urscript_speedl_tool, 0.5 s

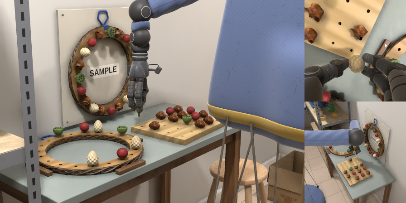R -48 434 1648, -1 100 -3, -30 -3 -95, 25, tips 0 -23 176, 15 24 178, -15 23 178. Base. Camera 546, 0 25 97, 100 0 0

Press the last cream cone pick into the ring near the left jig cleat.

speedl(in_tool([-0.146, 0.218, -0.011, -0.03, 0.01, 0.00]), a=5)
rq_move(239)
set_thumb([0.000, 0.000, 0.000])
set_index([0.000, 0.000, 0.000])
set_middle([0.000, 0.000, 0.000])
set_base([0.000, 0.000, 0.000])
